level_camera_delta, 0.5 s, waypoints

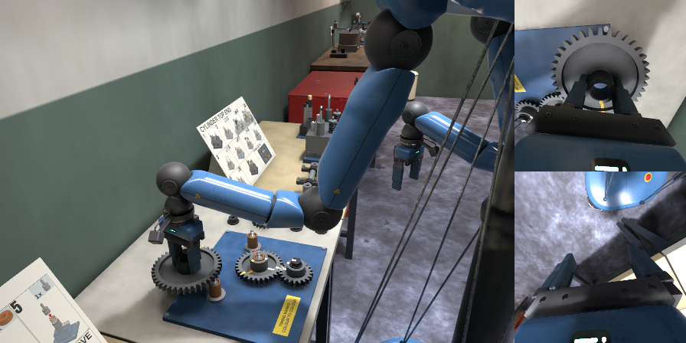R 459 589 1124, 0 100 0, -76 0 -65, 94. L -191 592 743, 0 100 0, -83 0 55, 46. Base. Camera 697, -2 43 90, 100 4 0

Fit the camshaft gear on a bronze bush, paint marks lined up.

R502500500500500500500 L566498485500565500480 B500500500
